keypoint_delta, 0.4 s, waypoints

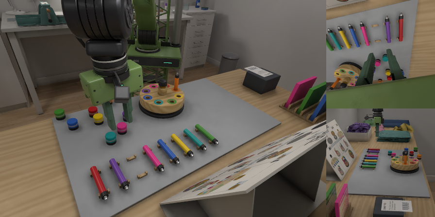R -81 296 353, 6 100 3, -79 7 -61, 31. Base. Camera 442, 3 57 82, 100 -6 0

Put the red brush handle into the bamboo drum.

R494513417466498540454494540 B500500500
